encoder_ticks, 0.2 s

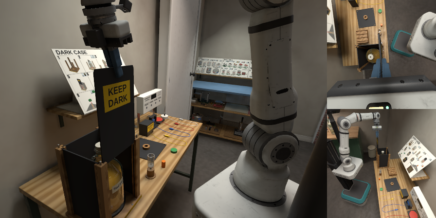R joints -56 10 85 -16 95 120, 354 333 521, 13 -28 -95, -90 -44 0, 3. Torso joints 508. Base. Camera -82 526 586, 73 -60 -34, -62 -78 4
1408,2157,3016,1872,3124,3418,3,508,0,0,2048

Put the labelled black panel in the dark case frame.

1408,2160,3085,1871,3056,3438,0,508,0,0,2048
